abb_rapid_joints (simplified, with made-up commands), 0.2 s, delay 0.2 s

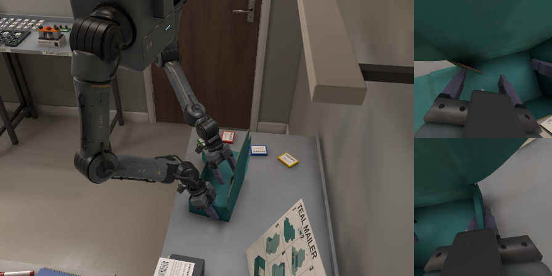R joints -4 22 -62 80 27 -42 43, 317 -112 23, 50 1 -87, 2 -100 0, 13. L joints -18 13 -39 88 14 -34 7, 313 61 57, 51 -21 -84, -38 -92 0, 75. Torso joints 748. Base. Camera 590 -1003 1169, -25 72 -64, 94 33 0
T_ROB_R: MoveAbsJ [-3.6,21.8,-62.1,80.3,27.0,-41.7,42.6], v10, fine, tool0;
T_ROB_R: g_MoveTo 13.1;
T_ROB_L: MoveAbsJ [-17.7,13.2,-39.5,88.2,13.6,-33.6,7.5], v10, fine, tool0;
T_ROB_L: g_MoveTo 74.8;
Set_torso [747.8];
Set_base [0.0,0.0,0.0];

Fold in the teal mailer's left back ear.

T_ROB_R: MoveAbsJ [-3.6,21.5,-62.8,79.2,28.0,-40.3,42.5], v30, fine, tool0;
T_ROB_R: g_MoveTo 0.0;
T_ROB_L: MoveAbsJ [-14.4,3.8,-40.0,82.5,27.2,-37.6,6.7], v200, fine, tool0;
Set_base [0.1,0.1,0.0];
